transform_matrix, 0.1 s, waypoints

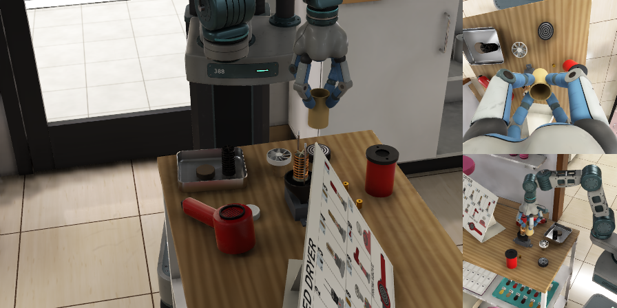R 557 198 223, 1 0 -100, 67 74 0, 36, tips 0 -26 157, 28 0 157, 0 28 157, -27 0 157. Base. Camera 1844 56 901, -84 -2 -53, -1 100 -3
matrix: -0.740 0.673 0.005 0.557 0.673 0.740 0.002 0.198 -0.003 0.005 -1.000 0.223; gripper: 0.036; thumb: 0.000 -0.026 0.157; index: 0.028 0.000 0.157; middle: 0.000 0.028 0.157; ring: -0.027 0.000 0.157
base: 0.000 0.000 0.000

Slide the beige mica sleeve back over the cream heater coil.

matrix: -0.830 0.557 0.001 0.622 0.557 0.830 -0.001 0.164 -0.001 0.000 -1.000 0.258; gripper: 0.021; thumb: 0.000 -0.017 0.153; index: 0.013 0.000 0.150; middle: 0.000 0.013 0.150; ring: -0.011 0.000 0.150
base: 0.000 0.000 0.001
